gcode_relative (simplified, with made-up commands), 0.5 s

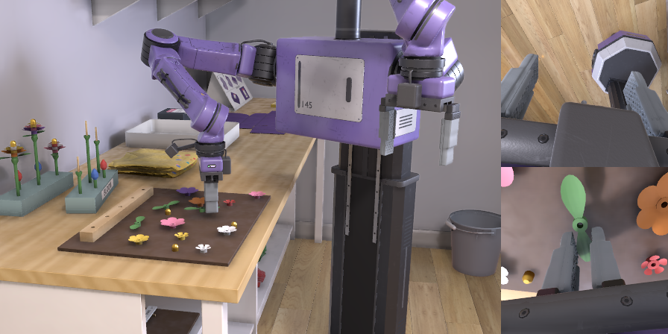R 411 -122 34, 0 0 -100, -65 -76 0, 17. L 456 402 254, 0 0 -100, 0 -100 0, 94. Base. Camera 1353 845 484, -72 -64 -26, -67 74 0

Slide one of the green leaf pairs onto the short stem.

T1 G91 G1 X42.3 Y-63.4 Z49.8 A-0.2 B0.1 C-17.3 S16.7
